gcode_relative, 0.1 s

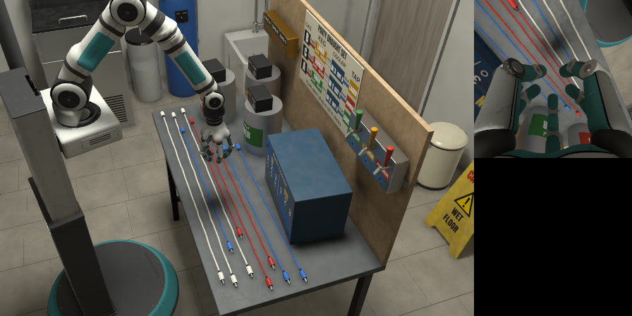R 459 -223 245, -2 -7 -100, 22 97 -7, 41, tips 0 -29 146, 27 -9 146, 17 23 146, -17 23 147, -27 -9 146. Base. Camera -181 -1384 1452, 39 62 -68, 85 -53 0

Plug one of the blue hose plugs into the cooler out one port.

G91 G1 X0.1 Y0.6 Z0.1 A0.0 B0.0 C0.0 S41.1
M100 (base) -8.3 -22.7 0.0
